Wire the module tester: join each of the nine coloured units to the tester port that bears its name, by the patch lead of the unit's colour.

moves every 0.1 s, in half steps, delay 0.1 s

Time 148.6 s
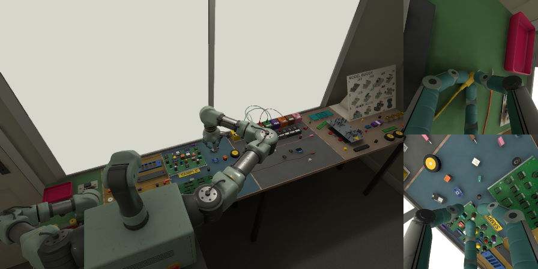C542 R511723474513599511425517436026t500480646i518510647m482510647e560668425 L336769411439575525430434528007t500511643i512496644m489495644e321699355

Lt500495498
Lt500496498m515505492
Li485504492m515504492
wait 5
L501492498499500497500t500497498m515503492
L502480497499500495500i484503492
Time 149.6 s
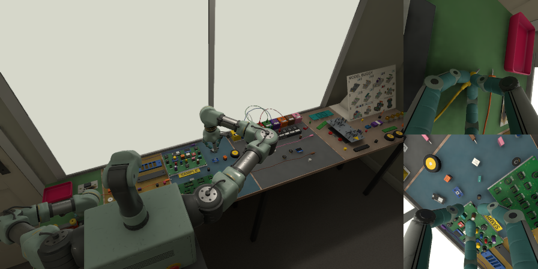C542 R511723474513599511425517436026t500480646i518510647m482510647e560668425 L336769411439575525430434528004t500508642i511497644m489497644e321699355

L502464497496500491500
L504448498496500488500m516503492
L504442498496500488500
L505446496496500488500t500498499i484503491
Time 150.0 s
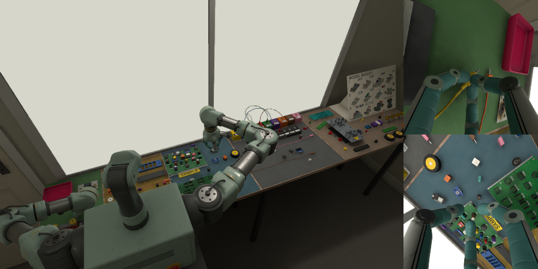C542 R511723474513599511425517436026t500480646i518510647m482510647e560668425 L336765411442578523427438529004t500507642i511497644m489496644e320696354

L503460495496500491500
L502476497
hold
Li483503491
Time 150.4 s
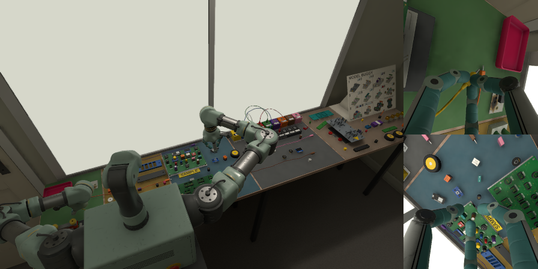C542 R511723474513599511425517436026t500480646i518510647m482510647e560668425 L337758410447582522424442530004t500507642i511497644m489496644e318691353

hold
Lm517503491
L501496498
hold
L501492498t500499500
L503488499
L503482502i483502491
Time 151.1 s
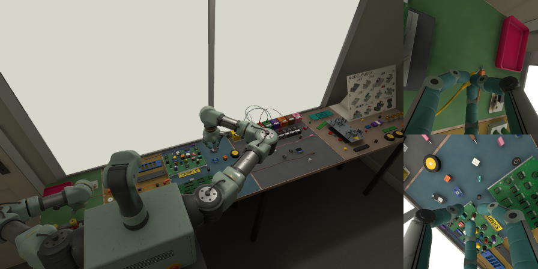C542 R511723474513599511425517436026t500480646i518510647m482510647e560668425 L337758410447582521424443530004t500507642i511497644m489496644e318691353

L507472504
L509464505
L513452506502502501500i482503491m518503491
L516444508503506502500
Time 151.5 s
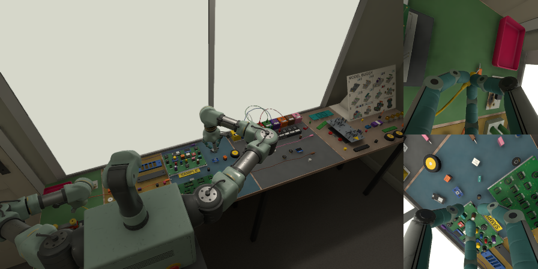C542 R511723474513599511425517436026t500480646i518510647m482510647e560668425 L338754411447582521424443530004t500507642i511496644m489496644e318689354

L521434508505512503500i482503490m518503490
L524424510506518506500
L530414511508522507500
L536406515508526507500t500499500
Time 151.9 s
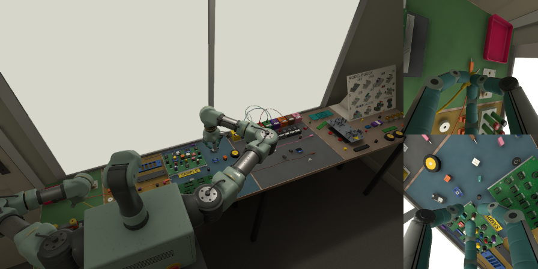C542 R511723474513599511425517436026t500480646i518510647m482510647e560668425 L341745413447581526427441533004t500507642i511496644m489496644e317683356

L542398516509528508500t500500501
L548390517509528508500
L554384519509528508500
L560380520508526507500i481503490m519503490
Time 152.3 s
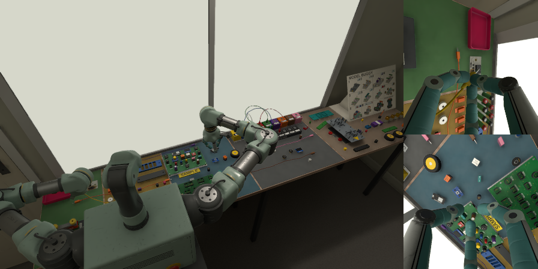C542 R511723474513599511425517436026t500480646i518510647m482510647e560668425 L347729416448577538435436541004t500507643i511496644m489496644e318675359

L566380522508526507500
L573380523508524507500e538412549
L580384523508522507500e543412552
L584386523508522507500
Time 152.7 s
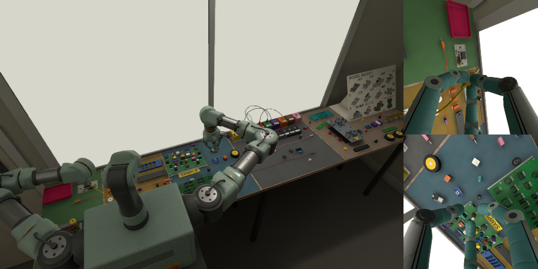C542 R511723474513599511425517436026t500480646i518510647m482510647e560668425 L358710420452573549444432547004t500507643i511496644m489496644e322660365

L590390524509522505500t500501500
L593396524509522505500
L600402523507522504500i481502489
L602406524506522506500e575428546
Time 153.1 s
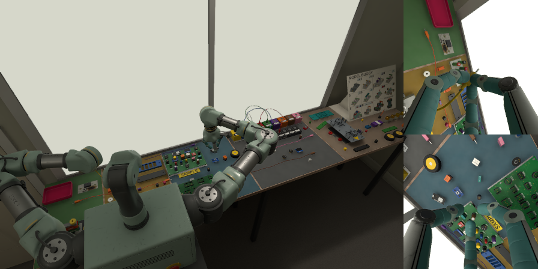C542 R511723474513599511425517436026t500480646i518510647m482510647e560668425 L372692425456569558452428550004t500507643i511496644m489496644e331644373

L607408525508522507500e577438547
L607412525508522507500i482502490m518502490e577446542
L607414525509524505500
L607418525509524505500
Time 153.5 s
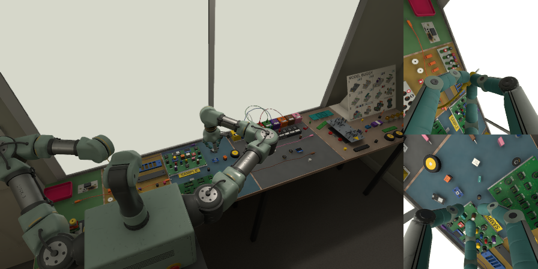C542 R511723474513599511425517436026t500480646i518510647m482510647e560668425 L390677430461565565462424553004t500508643i511496644m489496644e344632380

L605420524509524505500i481502490m519502490
L605422524508522507500t500501501
L602422524509522505500e575480534
L600422523507520504500i482501490m518502490e574486533
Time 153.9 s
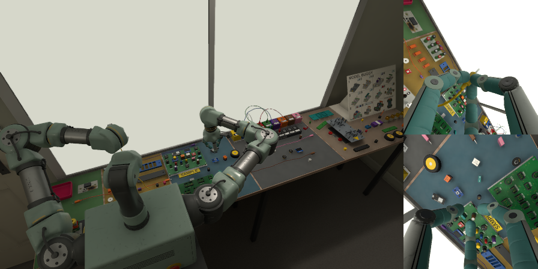C542 R511723474513599511425517436026t500480646i518510647m482510647e560668425 L407664434468561573471421554004t500508643i511496644m489496644e357624385

L593420521507520504500
L586420520507520504500
L577418516509520505500i481502490
L569418514509520505500
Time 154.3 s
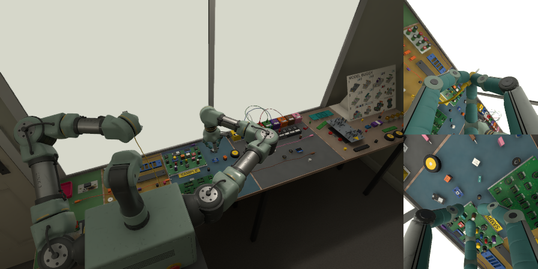C542 R511723474513599511425517436026t500480646i518510647m482510647e560668425 L424651439475558578479418554005t500508643i511496644m489496644e369620389

L561420511507518504500
L553424509507516504500e543502517
L545432506
L538436507503508502500
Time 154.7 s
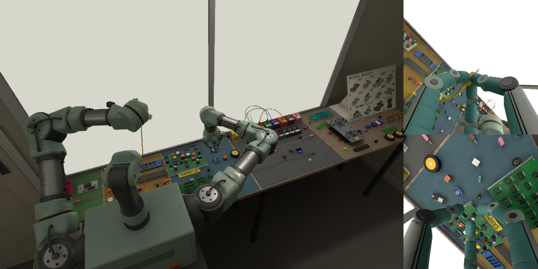C542 R511723474513599511425517436026t500480646i518510647m482510647e560668425 L435638442482554582487416552005t500508644i511496644m489496644e377617390

L530442504
L524446503
L517452499
L513458498m519502490
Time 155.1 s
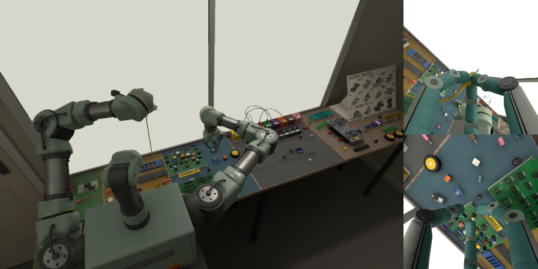C542 R511723474513599511425517436026t500480646i518510647m482510647e560668425 L441629443484553583490415552005t500508644i511496644m489496644e383615390

L507466497
L502472497
L499480497i482501490m518502490
L499486497
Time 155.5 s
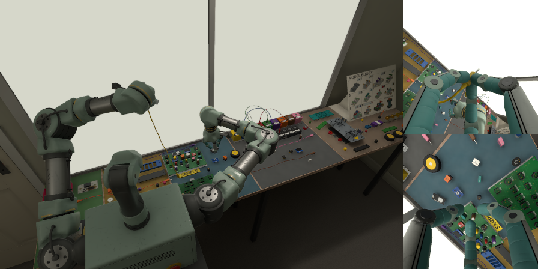C542 R511723474513599511425517436026t500480646i518510647m482510647e560668425 L443623444484553583490415552005t500508644i511496644m489495644e386613389

hold
Li481502490
hold
hold
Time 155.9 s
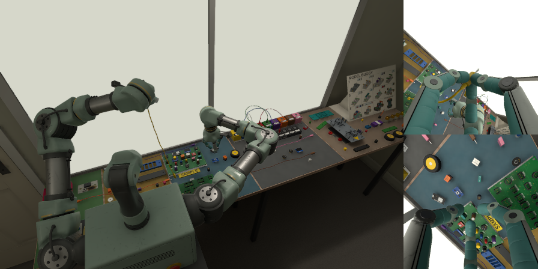C542 R511723474513599511425517436026t500480646i518510647m482510647e560668425 L443621444484553583490415552005t500508644i511496644m489495644e386612389

hold
hold
L497498493t500501500
hold
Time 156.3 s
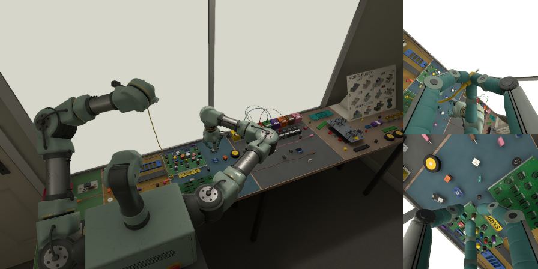C542 R511723474513599511425517436026t500480646i518510647m482510647e560668425 L443621444484553583490415552005t500508644i511496644m489495644e386612389

hold
hold
hold
hold
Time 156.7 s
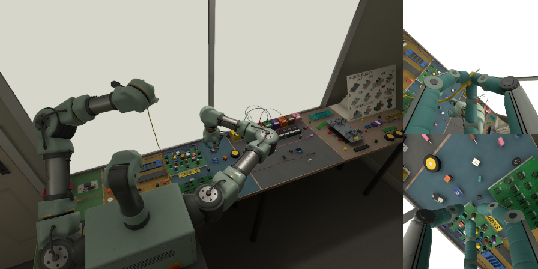C542 R511723474513599511425517436026t500480646i518510647m482510647e560668425 L443621443484553583490415552006t500509643i511496644m489495644e386612388

hold
hold
hold
hold
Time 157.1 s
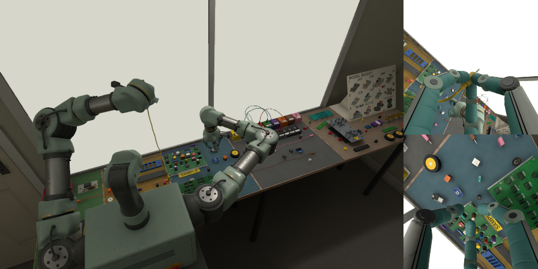C542 R511723474513599511425517436026t500480646i518510647m482510647e560668425 L443621443484553583490415552006t500509643i511496644m489495644e386612388

hold
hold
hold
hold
